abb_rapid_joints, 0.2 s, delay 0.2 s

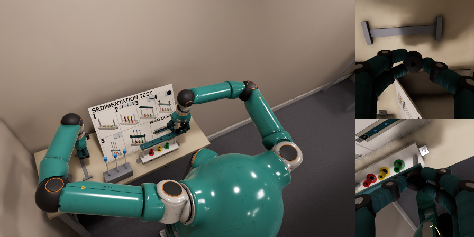R joints 100 30 -71 100 96 -91 -163, 371 41 1008, 0 1 -100, -27 -96 -1, 16, tips 0 -17 145, 12 16 146, -12 16 146. L joints 74 94 -77 95 -80 75 19, 423 480 944, 2 0 -100, 100 3 2, 16, tips 0 17 145, 12 -17 146, -12 -16 147. Torso joints 485. Base. Camera -137 381 1888, 52 -33 -79, -37 -92 14
T_ROB_R: MoveAbsJ [99.5,29.9,-71.2,100.2,95.9,-91.1,-163.5], vmax, fine, tool0;
T_ROB_R: g_MoveTo 16.3;
T_ROB_R: Set_thumb [0.0,-17.4,145.0];
T_ROB_R: Set_index [11.5,15.7,146.2];
T_ROB_R: Set_middle [-11.5,16.3,146.2];
T_ROB_L: MoveAbsJ [73.8,93.6,-76.7,94.9,-80.0,74.8,18.9], vmax, fine, tool0;
T_ROB_L: g_MoveTo 16.4;
T_ROB_L: Set_thumb [0.0,16.9,145.0];
T_ROB_L: Set_index [11.5,-16.7,146.0];
T_ROB_L: Set_middle [-11.5,-16.5,146.6];
Set_torso [485.1];
Set_base [0.0,0.0,0.0];

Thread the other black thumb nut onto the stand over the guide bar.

T_ROB_R: MoveAbsJ [99.5,29.9,-71.2,100.1,95.8,-91.1,-163.6], vmax, fine, tool0;
T_ROB_R: g_MoveTo 1.3;
T_ROB_R: Set_thumb [0.0,-5.2,140.1];
T_ROB_R: Set_index [11.5,7.4,143.4];
T_ROB_R: Set_middle [-11.5,5.8,142.5];
T_ROB_L: MoveAbsJ [79.4,93.5,-73.5,112.0,-80.4,80.4,78.4], vmax, fine, tool0;
T_ROB_L: g_MoveTo 1.6;
T_ROB_L: Set_thumb [0.0,4.2,140.1];
T_ROB_L: Set_index [11.5,-7.8,143.0];
T_ROB_L: Set_middle [-11.5,-5.5,142.6];
Set_base [-0.1,0.0,0.0];
